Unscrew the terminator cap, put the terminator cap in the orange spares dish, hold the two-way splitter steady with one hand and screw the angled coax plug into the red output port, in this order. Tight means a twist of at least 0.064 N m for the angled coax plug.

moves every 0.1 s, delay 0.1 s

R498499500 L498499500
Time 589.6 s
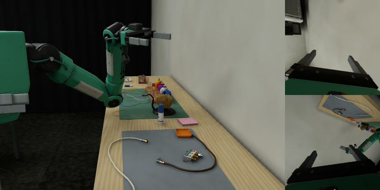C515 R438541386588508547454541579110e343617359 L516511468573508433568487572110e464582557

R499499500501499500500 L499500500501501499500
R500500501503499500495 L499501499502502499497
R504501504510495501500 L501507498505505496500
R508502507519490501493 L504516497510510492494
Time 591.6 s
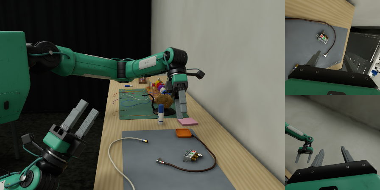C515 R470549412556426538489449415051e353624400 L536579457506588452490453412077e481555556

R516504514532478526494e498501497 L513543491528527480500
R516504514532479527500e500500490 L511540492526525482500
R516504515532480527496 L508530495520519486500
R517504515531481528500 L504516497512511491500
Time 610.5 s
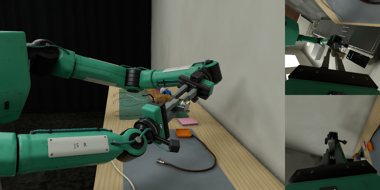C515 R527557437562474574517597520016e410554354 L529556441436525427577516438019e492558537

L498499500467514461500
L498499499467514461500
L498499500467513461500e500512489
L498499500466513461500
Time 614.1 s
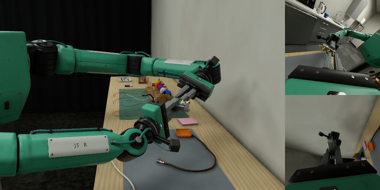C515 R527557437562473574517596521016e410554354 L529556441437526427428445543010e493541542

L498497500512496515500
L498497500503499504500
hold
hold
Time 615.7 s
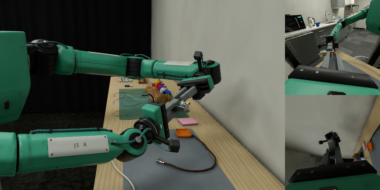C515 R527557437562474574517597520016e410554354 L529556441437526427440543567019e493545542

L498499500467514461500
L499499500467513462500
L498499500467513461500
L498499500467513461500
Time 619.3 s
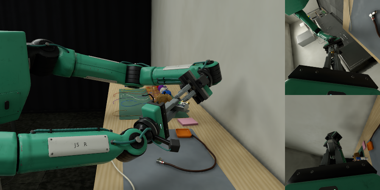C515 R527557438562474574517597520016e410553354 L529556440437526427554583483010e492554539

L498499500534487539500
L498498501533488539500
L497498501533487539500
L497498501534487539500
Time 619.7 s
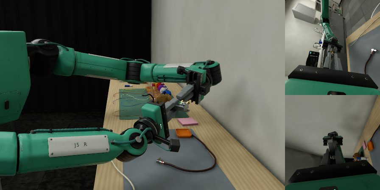C515 R527557438562474574517596520016e410553354 L529556441437525427496593536010e492550540

L497498500533488539500
L497498500533487539500
L498497500533487539500
L497497501533488539500
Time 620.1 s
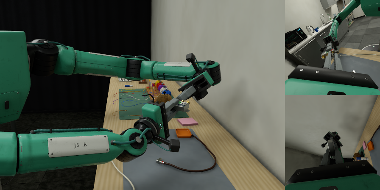C515 R527557438562473574517596520016e410553354 L529556441437526427437538568010e493545542

L497497500533487539500
L498497500533487539500
L498497500533488539500e503491497
L498497500533487539500
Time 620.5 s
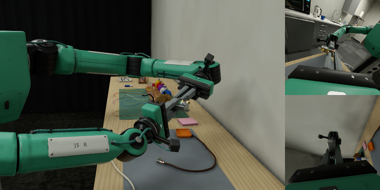C515 R527557437562473574517596521016e410554354 L529556441437526427423471557010e493543542

L498497500525490530500
L498498500512495515500
L498498500503499504500
hold
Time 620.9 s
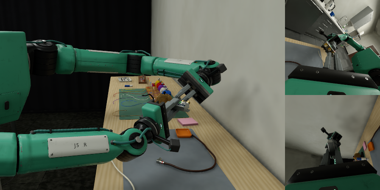C515 R527557437562473574517596520016e410554354 L529556441437526427434432533010e493540542

hold
hold
L499498501
hold
L500497501
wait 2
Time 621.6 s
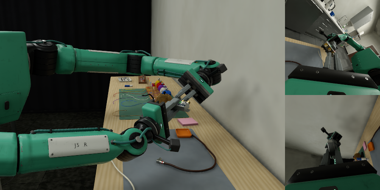C515 R527557438562473574517596521016e410554355 L529556441436526427435432533010e493540542

L499498501
L499498501500500500510
L499498501500500500509
hold
hold
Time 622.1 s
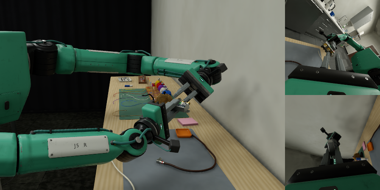C515 R527557437562474574517597520016e410554354 L530556441436526427435432533019e493540542

L498499499498501497500
L497499499486506484500
L496500498473511469500
L497500498467513462500
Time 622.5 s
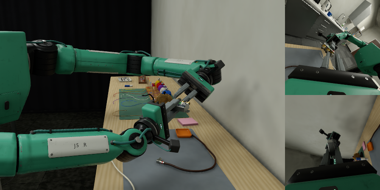C515 R527557437562474574517597520016e410554354 L529556441436526428425458551019e493541542

L498499499467513461500
L498499500467513461500
L498499500467513461500
L498499500466513461500
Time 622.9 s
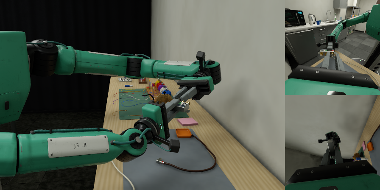C515 R527557437562474574517597520016e410554354 L529556441436526427436534569019e493545542

L498499500467513461500e501506496
L498498500467513461500
L498498500467514461500
L499499500467514461500
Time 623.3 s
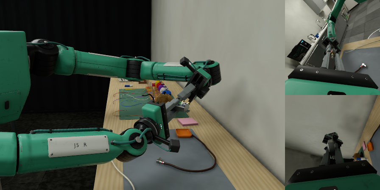C515 R527557437562474574517597520016e410554354 L529556441436526427478584549019e493547541

L499499500467513461500
L498499500466513461500
L498498500466513461500
L498499500467513461500
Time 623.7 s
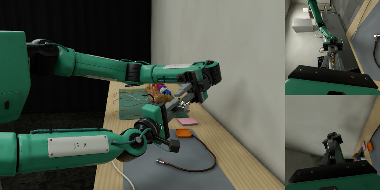C515 R527557437562474574517597520016e410554354 L529556441436526427538593499019e492551540

L498499500467514461500
L498499500467514461500e501510492
L499499500466513461500
L498498500467513461500
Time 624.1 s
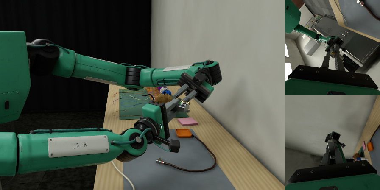C515 R527557437562474574517597520016e410554354 L529556441436526427575544450019e492556538

L498499500467514460500
L498499500467514461500
L498499499466514462500
L499498500467513462500
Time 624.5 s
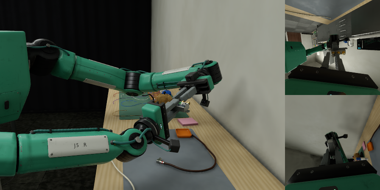C515 R527557437562474574517597520016e410554354 L529556441436526427565468431019e491562535

L498499500467513461500e500512490
L498499499466514460500
L497499499469513464481
L498499499481508478500
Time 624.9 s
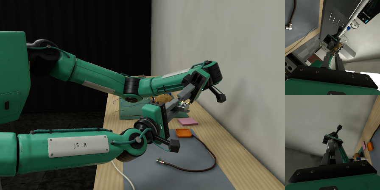C515 R527557437562474574517597520016e410554354 L529556440436525427510409460011e490569530

L498499500494502492500
hold
L498499500503499503500
L498499500514495517500
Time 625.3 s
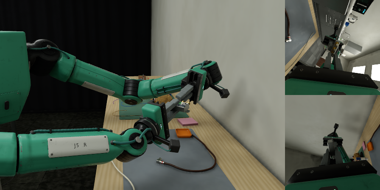C515 R527557437562474574517597520016e410554354 L529556440436526427504407463010e490570530

L498499499527490531500
L498498500533487537500
L498498500533487538500
L498499501533487539500
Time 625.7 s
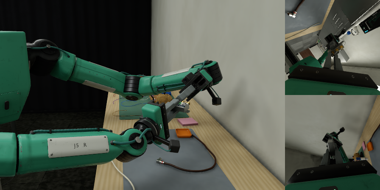C515 R527557437562474574517597520016e410554354 L529556440436526427548439437010e491566533

L498499500533487539500
L498499500534487539500
L498499500534487538500
L498499501534487539500
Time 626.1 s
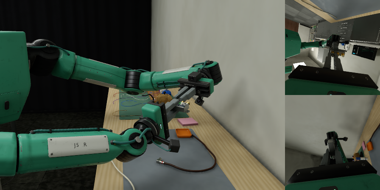C515 R527557438562474574516597520016e410553354 L529556440436525427577512437010e491560536

L498499501534487539500e502487504
L498499501534487539500
L497499500533487538500
L497499500533487538500
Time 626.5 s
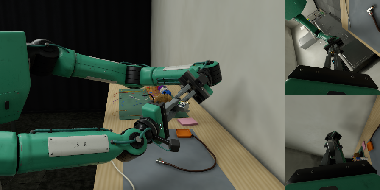C515 R527557438562474574517597520016e410553354 L529556440437525427559577476010e492554539

L497499501534487539500
L497499501534488539500
L497498501533488539500
L497498500533488539500
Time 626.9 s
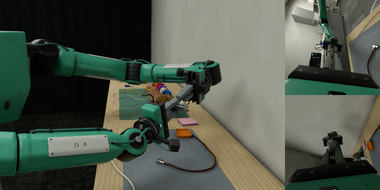C515 R527557438562474574517597520016e411553354 L529556441437525427496593535010e492549541

L497498500534487539500
L497498500534487539500
L497498501533488539500e503489499
L498498501533488539500
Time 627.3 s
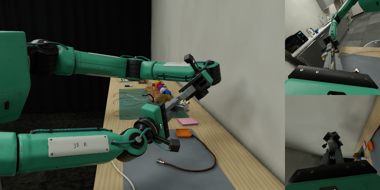C515 R527557438562474574517596520016e410553354 L529557441437526427447555565010e493546541

L498497500533487539500
L498497500533487539500
L498497500533487539500
L498497500533487539500
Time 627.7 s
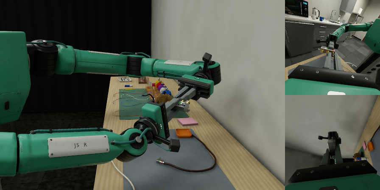C515 R527557437562474574517596520016e410554354 L529556441436526427423480560010e493542542

L498497500531488536500
L498498500519493523500
hold
hold
